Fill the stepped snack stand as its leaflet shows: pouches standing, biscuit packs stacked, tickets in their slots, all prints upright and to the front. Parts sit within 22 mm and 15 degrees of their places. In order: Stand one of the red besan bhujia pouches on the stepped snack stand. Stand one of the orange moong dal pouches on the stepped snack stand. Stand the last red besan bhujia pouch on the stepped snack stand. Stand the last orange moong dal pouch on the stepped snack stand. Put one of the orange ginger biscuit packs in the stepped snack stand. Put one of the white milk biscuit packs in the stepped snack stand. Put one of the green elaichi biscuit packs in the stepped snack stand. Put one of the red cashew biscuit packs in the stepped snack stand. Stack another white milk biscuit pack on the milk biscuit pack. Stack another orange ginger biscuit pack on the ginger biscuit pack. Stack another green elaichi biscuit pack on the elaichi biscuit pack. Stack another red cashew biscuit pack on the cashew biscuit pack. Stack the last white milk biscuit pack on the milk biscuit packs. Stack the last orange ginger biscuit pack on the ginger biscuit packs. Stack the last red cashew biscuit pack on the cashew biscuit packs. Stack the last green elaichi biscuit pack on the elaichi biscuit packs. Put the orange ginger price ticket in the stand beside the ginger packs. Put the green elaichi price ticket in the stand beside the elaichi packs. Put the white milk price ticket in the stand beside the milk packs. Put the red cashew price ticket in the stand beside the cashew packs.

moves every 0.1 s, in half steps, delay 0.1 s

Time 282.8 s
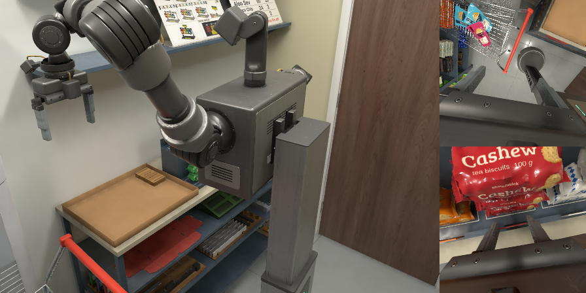C527 R529727692467584543563486576059e585614654 L409585449500600500555500584110e457521406

R499504498492500507500
R500504500488500510500
R500504500488498510500
R502506499490498509500
R502508501492500507500
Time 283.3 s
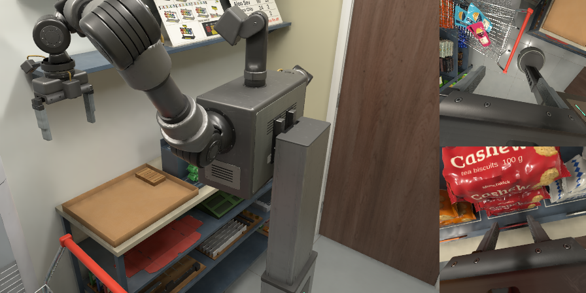C527 R529728692461585536564496577059e585614653 L410585449500600500555500584110e457521406

R501506502
R501502502
hold
hold
R500504500
R500508500500500500513
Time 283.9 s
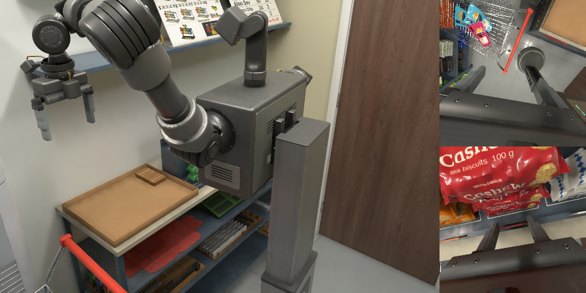C527 R530729692459585534564500577059e585615653 L409585449500600500555500584110e457521406

R500508500
hold
hold
R500496500
R500482500
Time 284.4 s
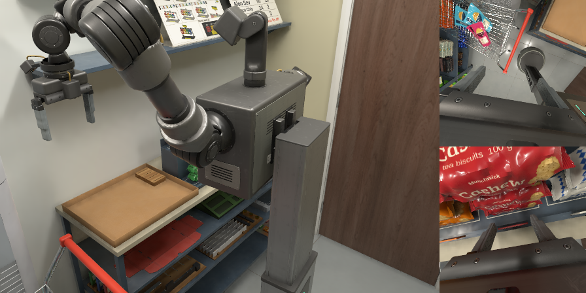C527 R530731692459585534564500577072e584616653 L409585449500600500555500584110e457521406

R502466499
R507450494
R515440487
R533432471
R551432455
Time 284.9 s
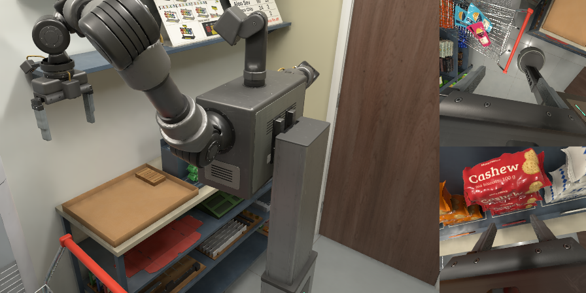C527 R532719690459585534564500577072e592609652 L409585449500600500555500584110e457521406

R562438448
R562448450
R547464461
R530478474
R513490488
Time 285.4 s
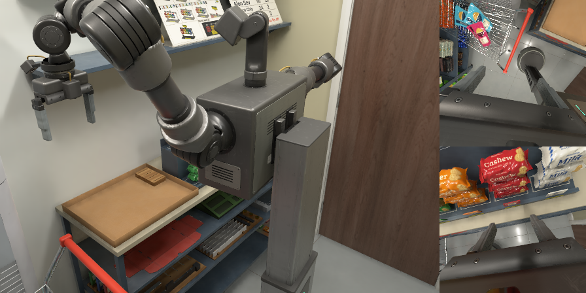C527 R546706679459585534564500577072e611598641 L410585449500600500555500584110e457521406

R505498496
hold
hold
hold
hold
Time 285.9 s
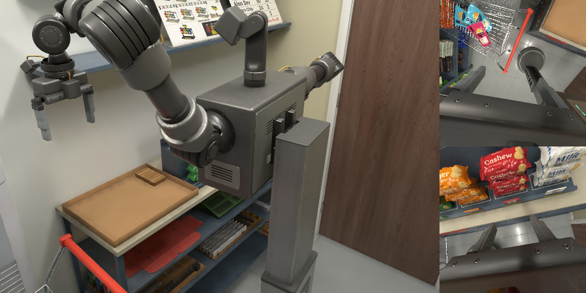C527 R547705678459585534564500577072e613597640 L409585449500600500555500584110e457521406

hold
hold
hold
hold
hold
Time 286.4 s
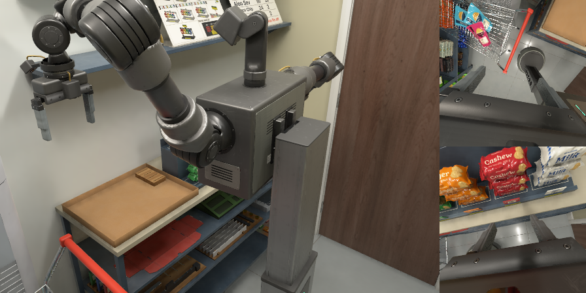C527 R547705678459585534564500577072e613597640 L409585449500600500555500584110e457521406

hold
hold
hold
hold
hold
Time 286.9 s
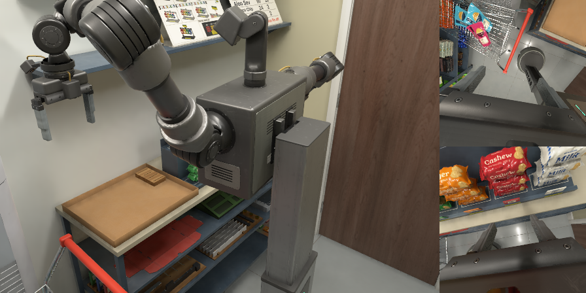C527 R547705678459585534564500577072e613597640 L409585449500600500555500584110e457521406

done
